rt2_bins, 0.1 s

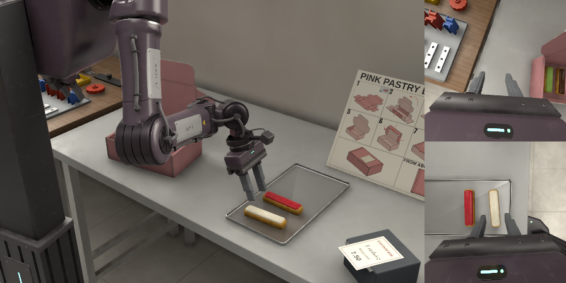R 264 -392 88, -5 -35 -94, -99 14 1, 41. L 418 315 164, 49 1 -87, 1 -100 0, 46. Base. Camera -761 -818 836, 77 41 -48, 46 -89 -2

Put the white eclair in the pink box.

0 128 123 115 128 128 128 159 128 128 128 128 128 128 148 128 128 128
